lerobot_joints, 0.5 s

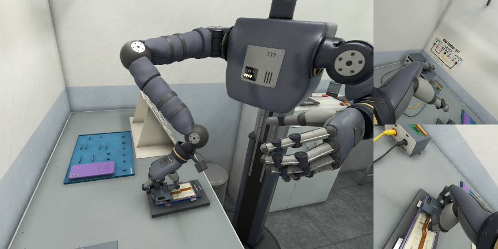R joints 86 13 -131 108 -134 82 -39, 449 -99 37, -4 -6 -100, 87 -49 0, 25, tips 16 19 107, 16 74 108, 7 44 69, -10 41 61, -22 40 55. L joints 3 44 13 139 58 -57 83, 471 201 385, 35 -88 -32, -93 -37 -1, 96, tips 15 12 123, 21 -106 124, 4 -106 125, -13 -107 122, -28 -104 102. Torso joints 814. Base. Camera 805 311 555, -67 -60 -45, -69 73 5
{"right_j1.pos": 86.1, "right_j2.pos": 13.1, "right_j3.pos": -131.1, "right_j4.pos": 107.8, "right_j5.pos": -133.8, "right_j6.pos": 82.2, "right_j7.pos": -39.2, "right_grip.pos": 26, "right_thumb_x.pos": 16.2, "right_thumb_y.pos": 19.1, "right_thumb_z.pos": 106.7, "right_index_x.pos": 16.3, "right_index_y.pos": 74.3, "right_index_z.pos": 107.6, "right_middle_x.pos": 6.6, "right_middle_y.pos": 44.1, "right_middle_z.pos": 68.7, "right_ring_x.pos": -9.7, "right_ring_y.pos": 40.9, "right_ring_z.pos": 61.2, "right_little_x.pos": -21.5, "right_little_y.pos": 40.2, "right_little_z.pos": 55.4, "left_j1.pos": 2.6, "left_j2.pos": 44.1, "left_j3.pos": 12.7, "left_j4.pos": 139.2, "left_j5.pos": 58.4, "left_j6.pos": -57.1, "left_j7.pos": 82.6, "left_grip.pos": 100, "left_thumb_x.pos": 15.1, "left_thumb_y.pos": 12.0, "left_thumb_z.pos": 123.1, "left_index_x.pos": 21.1, "left_index_y.pos": -105.6, "left_index_z.pos": 124.2, "left_middle_x.pos": 4.0, "left_middle_y.pos": -106.2, "left_middle_z.pos": 125.3, "left_ring_x.pos": -12.6, "left_ring_y.pos": -106.9, "left_ring_z.pos": 121.5, "left_little_x.pos": -28.1, "left_little_y.pos": -104.4, "left_little_z.pos": 102.2, "t1.pos": 813.6, "forward.pos": 0.0, "left.pos": 0.0, "turn_left.pos": 0.0}

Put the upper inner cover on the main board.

{"right_j1.pos": 85.5, "right_j2.pos": 14.5, "right_j3.pos": -132.0, "right_j4.pos": 108.6, "right_j5.pos": -137.9, "right_j6.pos": 80.4, "right_j7.pos": -37.3, "right_grip.pos": 23, "right_thumb_x.pos": 16.3, "right_thumb_y.pos": 20.6, "right_thumb_z.pos": 106.4, "right_index_x.pos": 16.5, "right_index_y.pos": 73.1, "right_index_z.pos": 106.7, "right_middle_x.pos": 6.6, "right_middle_y.pos": 44.1, "right_middle_z.pos": 68.7, "right_ring_x.pos": -9.8, "right_ring_y.pos": 40.6, "right_ring_z.pos": 61.8, "right_little_x.pos": -21.2, "right_little_y.pos": 40.0, "right_little_z.pos": 55.6, "left_j1.pos": 2.6, "left_j2.pos": 44.1, "left_j3.pos": 12.7, "left_j4.pos": 139.3, "left_j5.pos": 58.3, "left_j6.pos": -57.1, "left_j7.pos": 82.6, "left_grip.pos": 100, "left_thumb_x.pos": 15.0, "left_thumb_y.pos": 12.0, "left_thumb_z.pos": 123.1, "left_index_x.pos": 21.1, "left_index_y.pos": -105.6, "left_index_z.pos": 124.2, "left_middle_x.pos": 4.0, "left_middle_y.pos": -106.2, "left_middle_z.pos": 125.3, "left_ring_x.pos": -12.6, "left_ring_y.pos": -106.9, "left_ring_z.pos": 121.5, "left_little_x.pos": -28.2, "left_little_y.pos": -104.4, "left_little_z.pos": 102.2, "t1.pos": 813.6, "forward.pos": 0.0, "left.pos": 0.0, "turn_left.pos": 0.0}
